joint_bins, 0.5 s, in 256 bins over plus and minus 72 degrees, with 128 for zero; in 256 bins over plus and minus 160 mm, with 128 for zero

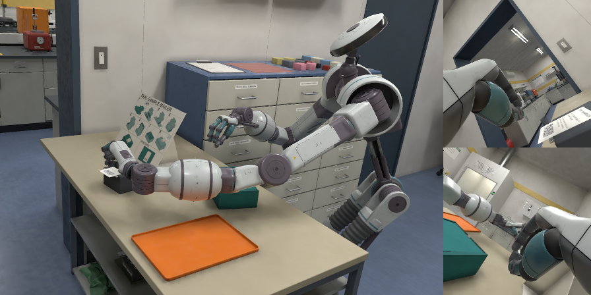R joints 49 32 -32 121 62 -37 -15, 656 45 153, 37 60 -71, 37 60 71, 20, tips 21 38 153, 30 78 154, 6 78 154. L joints 80 29 -18 36 127 -53 -94, 1038 380 149, 66 -54 -52, -41 33 -85, 0, tips 21 -48 153, 24 -70 155, 9 -54 87. Torso joints 460. Base. Camera 578 1827 759, 3 -94 -33, -99 -6 9

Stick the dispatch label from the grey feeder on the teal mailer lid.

128 128 128 128 128 128 128 44 128 128 128 128 128 128 128 128 128 120 129 131 132 126 128 126 36 128 135 128 127 122 128 128 128 130 128 128 128 128
